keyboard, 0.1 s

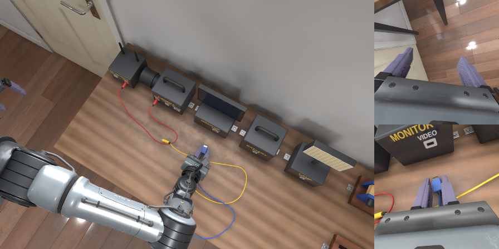R 57 1204 247, 36 56 75, 86 11 -50, 23. L -696 1127 439, 32 94 -8, -81 23 -53, 94. Base. Camera 2110, -1 96 28, 100 1 0

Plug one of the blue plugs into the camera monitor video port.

R> a1 f1 w1 k1 l2 x3
